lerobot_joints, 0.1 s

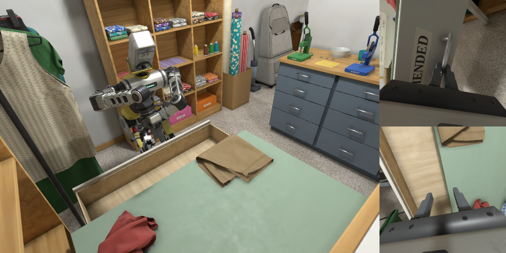R joints 111 28 -91 54 -82 92 -64, 611 -217 960, 25 9 -96, 97 1 26, 50. L joints 77 -23 -125 89 -163 88 40, 381 -186 663, 85 -24 -46, -48 -1 -88, 10. Torso joints 223. Base. Camera 1305 -518 1523, -68 46 -57, 60 80 -7
{"right_j1.pos": 110.8, "right_j2.pos": 28.1, "right_j3.pos": -91.4, "right_j4.pos": 54.4, "right_j5.pos": -81.9, "right_j6.pos": 91.8, "right_j7.pos": -64.0, "right_grip.pos": 45, "left_j1.pos": 76.8, "left_j2.pos": -23.1, "left_j3.pos": -124.9, "left_j4.pos": 89.0, "left_j5.pos": -163.1, "left_j6.pos": 87.7, "left_j7.pos": 39.7, "left_grip.pos": 9, "t1.pos": 223.4, "forward.pos": 0.0, "left.pos": 0.0, "turn_left.pos": 0.0}

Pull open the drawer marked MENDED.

{"right_j1.pos": 110.7, "right_j2.pos": 27.8, "right_j3.pos": -91.4, "right_j4.pos": 54.0, "right_j5.pos": -81.9, "right_j6.pos": 91.8, "right_j7.pos": -64.2, "right_grip.pos": 45, "left_j1.pos": 76.4, "left_j2.pos": -23.5, "left_j3.pos": -124.8, "left_j4.pos": 90.5, "left_j5.pos": -162.6, "left_j6.pos": 88.8, "left_j7.pos": 40.2, "left_grip.pos": 0, "t1.pos": 223.5, "forward.pos": -17.5, "left.pos": 0.0, "turn_left.pos": 0.0}
